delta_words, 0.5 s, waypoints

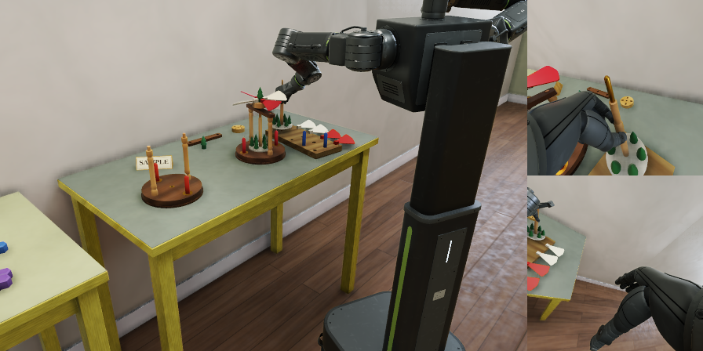R 577 261 1661, 0 100 0, -30 0 96, 81, tips 13 -10 103, 18 89 104, 3 90 105, -11 90 102, -24 88 86. L 76 516 1778, -6 87 49, 99 0 11, 3, tips 13 -27 104, 13 -49 105, 6 -37 56, -8 -33 50, -18 -33 45. Base. Camera 1521, 0 44 90, 100 0 0

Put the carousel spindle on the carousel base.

R right 0 tipaway 0 L left 21 up 112 near 17 close 3t501490497i501509497m500499497r500499498l500499498
